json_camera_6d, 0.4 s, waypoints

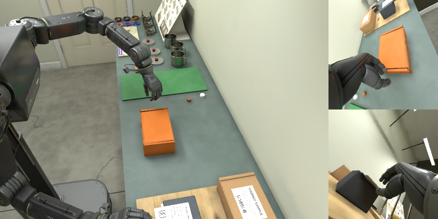R -54 347 800, 94 29 15, 32 -72 -61, 18, tips 13 24 104, 18 54 105, 3 55 106, -10 55 102, -23 57 92. L -65 -59 1155, -12 61 79, -67 -63 39, 19, tips 13 -23 105, 18 -55 105, 3 -56 105, -10 -56 102, -23 -58 92. Base. Camera 889, -2 -72 -69
{"right": {"position": [-0.054, 0.347, 0.800], "rotation": [0.073, -0.624, 0.778, 0.320, -0.724, -0.611], "gripper": 0.018, "thumb": [0.013, 0.024, 0.104], "index": [0.018, 0.054, 0.105], "middle": [0.003, 0.055, 0.106], "ring": [-0.010, 0.055, 0.102], "little": [-0.023, 0.057, 0.092]}, "left": {"position": [-0.065, -0.059, 1.155], "rotation": [-0.737, 0.479, -0.477, -0.666, -0.635, 0.391], "gripper": 0.019, "thumb": [0.013, -0.023, 0.105], "index": [0.018, -0.055, 0.105], "middle": [0.003, -0.056, 0.105], "ring": [-0.010, -0.056, 0.102], "little": [-0.023, -0.058, 0.092]}, "base": [0.000, 0.000, 0.000]}

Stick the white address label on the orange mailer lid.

{"right": {"position": [-0.023, 0.344, 0.804], "rotation": [0.073, -0.624, 0.778, 0.320, -0.724, -0.611], "gripper": 0.011, "thumb": [0.013, 0.030, 0.103], "index": [0.018, 0.050, 0.104], "middle": [0.003, 0.052, 0.105], "ring": [-0.010, 0.053, 0.102], "little": [-0.023, 0.055, 0.092]}, "left": {"position": [-0.065, -0.059, 1.155], "rotation": [-0.736, 0.479, -0.477, -0.667, -0.635, 0.391], "gripper": 0.019, "thumb": [0.013, -0.023, 0.105], "index": [0.018, -0.055, 0.105], "middle": [0.003, -0.056, 0.105], "ring": [-0.010, -0.056, 0.102], "little": [-0.023, -0.058, 0.092]}, "base": [0.000, 0.000, 0.000]}
